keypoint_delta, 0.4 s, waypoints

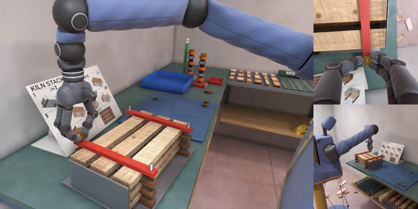R -233 359 592, 0 100 0, -59 0 -81, 16, tips 0 -19 176, 15 19 178, -15 19 178. Base. Camera 1372, 2 39 92, 100 -5 0

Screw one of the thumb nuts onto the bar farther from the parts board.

R501500498500500475501500525t500520491i500484494m500484494 B500500500
